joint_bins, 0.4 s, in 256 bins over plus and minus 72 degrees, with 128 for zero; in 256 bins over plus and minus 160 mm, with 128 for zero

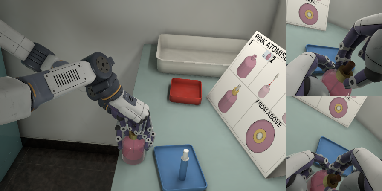R joints 86 11 -99 75 -128 68 -104, 665 14 893, 0 -1 -100, 100 -2 0, 21, tips 16 27 123, 24 63 126, 7 62 125, -10 40 63, -21 40 56. L joints 36 24 -46 81 55 -26 57, 665 15 848, 12 -87 -47, -99 -13 0, 58, tips 16 -10 124, 24 -82 126, 6 -84 125, -10 -43 56, -22 -42 51. Torso joints 668. Camera 729 -658 1449, -6 84 -54, 100 9 4

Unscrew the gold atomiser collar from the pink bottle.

132 135 121 125 158 95 68 19 127 114 132 129 139 131 129 136 131 128 128 129 127 128 128 128 128 127 128 128 129 128 115 128 128 128 128 128 128 128 128 128 128 128 128 128 128 128 129
